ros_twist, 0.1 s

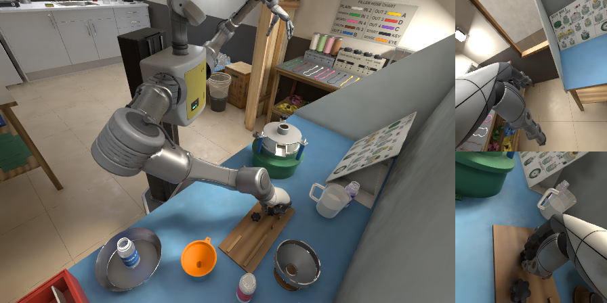R 560 -342 810, -1 0 -100, 85 53 0, 23, tips 15 30 134, 26 69 136, 6 69 135, -11 43 66. L 386 554 1197, 0 0 -100, -100 0 0, 104, tips 9 10 133, 25 -112 135, 7 -113 135, -11 -113 131. Base. Camera 502 -834 1464, -19 74 -65, 95 30 7

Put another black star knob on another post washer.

right_twist: {linear: {x: 0.000, y: -0.001, z: 0.043}, angular: {x: 0.00, y: 0.00, z: 0.00}}
right_gripper: {position: 0.008}
right_thumb: {thumb_x: 0.000, thumb_y: 0.000, thumb_z: 0.000}
right_index: {index_x: 0.000, index_y: 0.000, index_z: 0.000}
right_middle: {middle_x: 0.000, middle_y: 0.000, middle_z: 0.000}
right_ring: {ring_x: 0.000, ring_y: 0.005, ring_z: -0.019}
left_twist: {linear: {x: 0.000, y: 0.000, z: 0.000}, angular: {x: 0.00, y: 0.00, z: 0.00}}
left_gripper: {position: 0.104}
left_thumb: {thumb_x: 0.000, thumb_y: 0.000, thumb_z: 0.000}
left_index: {index_x: 0.000, index_y: 0.000, index_z: 0.000}
left_middle: {middle_x: 0.000, middle_y: 0.000, middle_z: 0.000}
left_ring: {ring_x: 0.000, ring_y: 0.000, ring_z: 0.000}
cmd_vel: {linear: {x: 0.000, y: 0.000}, angular: {z: 0.00}}
